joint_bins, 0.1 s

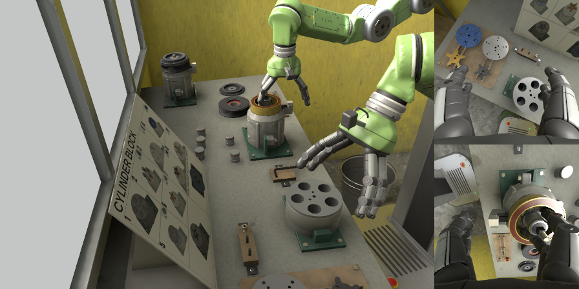R joints -8 -18 77 51 121 143 143, 483 -150 143, 0 -4 -100, 98 -22 1, 125, tips 19 -73 147, 18 68 146, -18 33 146, -18 -74 147. L joints 10 -13 56 79 145 109 -122, 588 289 202, 54 9 -84, 21 -98 3, 126, tips 18 74 147, 18 -74 147, -18 -74 147, -18 74 147. Torso joints 771. Base. Camera 899 690 637, -19 -80 -57, -96 29 -8

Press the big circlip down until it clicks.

128 127 128 128 128 128 128 255 128 128 128 128 128 128 128 128 128 128 128 128 128 128 128 128 128 128 128 255 128 128 128 128 128 128 128 128 128 128 128 128 128 128 128 128
